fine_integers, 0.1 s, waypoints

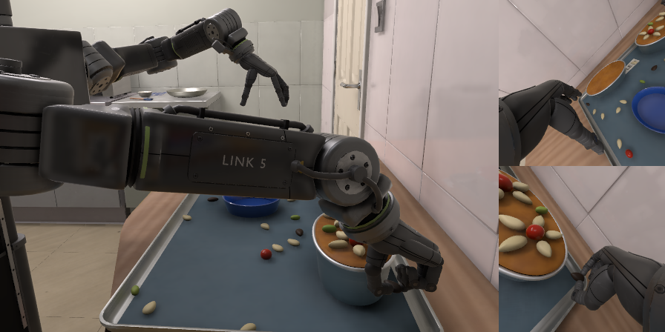R 697 -154 983, 0 0 -100, 91 42 1, 4, tips 15 26 90, 15 50 91, 5 37 60, -8 34 53, -18 33 48. L 452 345 1154, 0 0 -100, -100 0 0, 81, tips 13 10 103, 18 -89 104, 3 -90 105, -11 -90 102, -24 -88 86. Base. Camera 607 -600 1273, -19 94 -28, 98 19 -2
69667,-15444,98298,16891,26464,75,423,1457,2633,8969,1516,4982,9114,549,3651,5956,-827,3378,5315,-1771,3293,4823,45206,34521,115389,22193,-22195,-10,8060,1261,1036,10329,1774,-8905,10425,337,-8955,10525,-1055,-9012,10210,-2367,-8788,8574,0,0,0

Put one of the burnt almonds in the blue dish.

66302,-10841,104207,16163,26930,60,69,1505,2903,8914,1510,4694,9047,550,3656,5749,-826,3427,5121,-1761,3288,4738,45198,34549,115383,22204,-22204,-6,8060,1261,1036,10330,1774,-8905,10425,337,-8954,10525,-1055,-9011,10210,-2367,-8788,8574,30,-7,-1
